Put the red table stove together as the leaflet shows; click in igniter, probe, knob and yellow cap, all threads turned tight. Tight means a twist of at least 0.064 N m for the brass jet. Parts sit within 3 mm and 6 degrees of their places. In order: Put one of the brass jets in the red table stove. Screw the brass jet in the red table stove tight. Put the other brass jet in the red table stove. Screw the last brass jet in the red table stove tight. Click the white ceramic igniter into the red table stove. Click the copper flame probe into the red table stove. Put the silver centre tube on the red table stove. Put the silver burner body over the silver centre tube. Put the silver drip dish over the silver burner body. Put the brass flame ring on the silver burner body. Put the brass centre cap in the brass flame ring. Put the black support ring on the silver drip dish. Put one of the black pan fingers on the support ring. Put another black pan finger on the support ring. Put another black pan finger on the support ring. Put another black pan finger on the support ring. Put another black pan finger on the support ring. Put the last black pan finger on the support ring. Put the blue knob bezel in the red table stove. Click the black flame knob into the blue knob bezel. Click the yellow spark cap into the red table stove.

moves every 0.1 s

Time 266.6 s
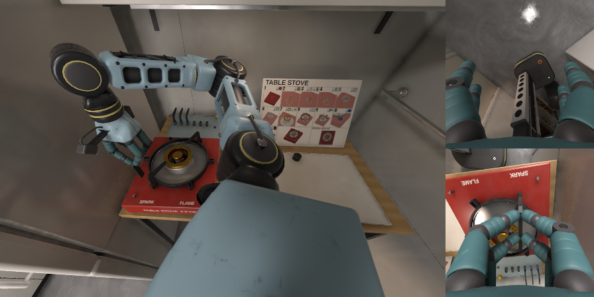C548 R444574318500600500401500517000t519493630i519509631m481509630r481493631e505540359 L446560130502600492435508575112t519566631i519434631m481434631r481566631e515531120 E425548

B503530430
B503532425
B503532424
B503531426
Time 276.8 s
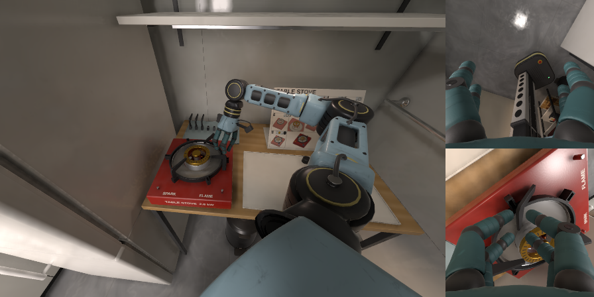C543 R503598362476593474444465425015t519485631i519516631m481516631r481484631e580549333 L404562166499600492477507597112t519566631i519434631m481434631r481566631e461533125 E453543

R506506505485530514500
R505504504489522511500
R503503502494513507500
hold
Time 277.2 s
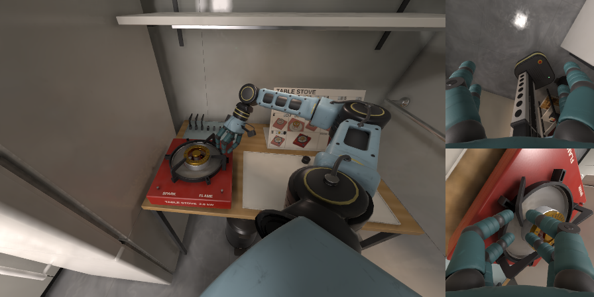C543 R504599363457585471433448447015t519485631i519516631m481516631r481484631e585548329 L404562166499600492477507597112t519566631i519434631m481434631r481566631e461532125 E453543

hold
hold
hold
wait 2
R499503499
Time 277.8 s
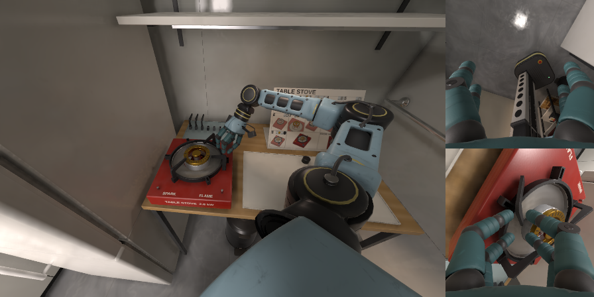C543 R504599363455585471432447449015t519485631i519516631m481516631r481484631e585548328 L404562166499600492477508597112t519566631i519434631m481434631r481566631e461532125 E453543

R497507498
R495510497
R495511496
R495510495
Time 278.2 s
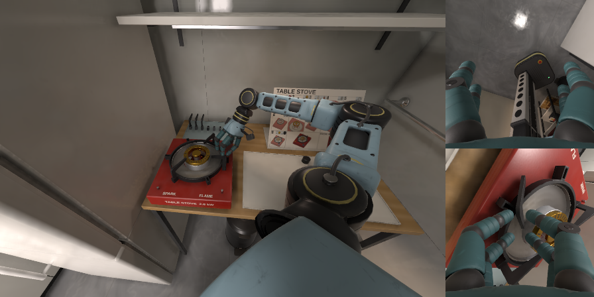C543 R503602363455585471432447449015t519485631i519516631m481516631r481484631e585548329 L404562166499600492477508597112t519566631i519434631m481434631r481566631e461532125 E453543

R495508496
R496505497
hold
hold
